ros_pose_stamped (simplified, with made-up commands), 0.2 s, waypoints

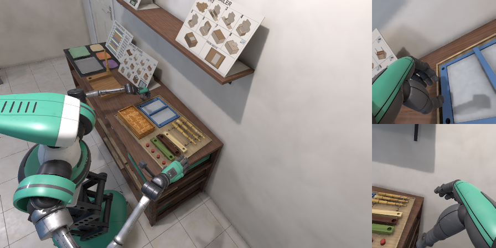R 526 -49 343, 11 63 -77, 84 36 41, 96, tips 15 -12 123, 21 106 124, 4 106 125, -13 107 122, -28 104 102. L 381 717 102, 18 17 -97, -65 -72 -25, 30, tips 15 -25 124, 21 -69 125, 4 -69 125, -12 -70 122, -28 -72 109. Base. Camera 425 -574 1191, 16 67 -72, 99 -11 12
right_pose: {position: {x: 0.5262, y: -0.0486, z: 0.3431}, orientation: {x: -0.466, y: -0.816, z: -0.320, w: 0.117}}
right_gripper: {position: 0.0960}
right_thumb: {thumb_x: 0.0150, thumb_y: -0.0121, thumb_z: 0.1230}
right_index: {index_x: 0.0211, index_y: 0.1057, index_z: 0.1242}
right_middle: {middle_x: 0.0040, middle_y: 0.1064, middle_z: 0.1253}
right_ring: {ring_x: -0.0125, ring_y: 0.1067, ring_z: 0.1216}
right_little: {little_x: -0.0281, little_y: 0.1044, little_z: 0.1022}
left_pose: {position: {x: 0.3807, y: 0.7170, z: 0.1025}, orientation: {x: -0.927, y: 0.355, z: -0.052, w: 0.114}}
left_gripper: {position: 0.0296}
left_thumb: {thumb_x: 0.0151, thumb_y: -0.0247, thumb_z: 0.1242}
left_index: {index_x: 0.0210, index_y: -0.0694, index_z: 0.1253}
left_middle: {middle_x: 0.0037, middle_y: -0.0692, middle_z: 0.1252}
left_ring: {ring_x: -0.0124, ring_y: -0.0701, ring_z: 0.1219}
left_little: {little_x: -0.0275, little_y: -0.0718, little_z: 0.1091}
base: {forward: 0.0000, left: 0.0000, turn_left: 0.000}

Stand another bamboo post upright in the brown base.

right_pose: {position: {x: 0.5303, y: -0.0551, z: 0.3409}, orientation: {x: -0.467, y: -0.815, z: -0.321, w: 0.120}}
right_thumb: {thumb_x: 0.0149, thumb_y: -0.0120, thumb_z: 0.1231}
right_index: {index_x: 0.0211, index_y: 0.1056, index_z: 0.1243}
right_middle: {middle_x: 0.0039, middle_y: 0.1063, middle_z: 0.1253}
right_ring: {ring_x: -0.0126, ring_y: 0.1067, ring_z: 0.1216}
right_little: {little_x: -0.0282, little_y: 0.1043, little_z: 0.1022}
left_pose: {position: {x: 0.3845, y: 0.7122, z: 0.1046}, orientation: {x: -0.926, y: 0.355, z: -0.049, w: 0.116}}
left_gripper: {position: 0.0299}
left_thumb: {thumb_x: 0.0153, thumb_y: -0.0245, thumb_z: 0.1242}
left_index: {index_x: 0.0210, index_y: -0.0699, index_z: 0.1256}
left_ring: {ring_x: -0.0124, ring_y: -0.0700, ring_z: 0.1219}
left_little: {little_x: -0.0275, little_y: -0.0716, little_z: 0.1091}
base: {forward: 0.0702, left: -0.1175, turn_left: -0.152}
